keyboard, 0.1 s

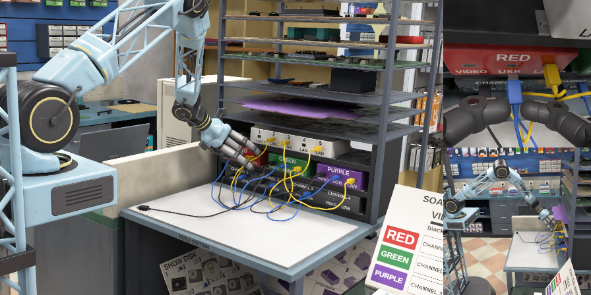R 57 448 1800, 58 70 41, 67 -13 -73, 9, tips 0 -18 158, 30 93 176, 0 13 161, -30 94 177. Base. Camera 579, 1 23 97, 100 -3 0

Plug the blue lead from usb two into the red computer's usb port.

> d2 w2 k1 x9
